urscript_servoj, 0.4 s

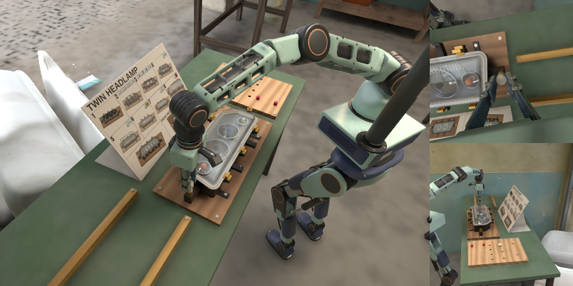R joints -70 67 41 47 -39 76 -121, 94 674 100, 1 0 -100, -64 77 -1, 25. Torso joints 392. Base. Camera -310 866 765, 56 -37 -74, -49 -87 6
servoj([-1.2222, 1.1760, 0.7098, 0.8154, -0.6806, 1.3254, -2.1042])
rq_move(209)
set_torso([0.392])
set_base([0.000, 0.000, 0.0000])

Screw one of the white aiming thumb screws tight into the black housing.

servoj([-1.2211, 1.1848, 0.7064, 0.8210, -0.6829, 1.3113, -2.1025])
rq_move(236)
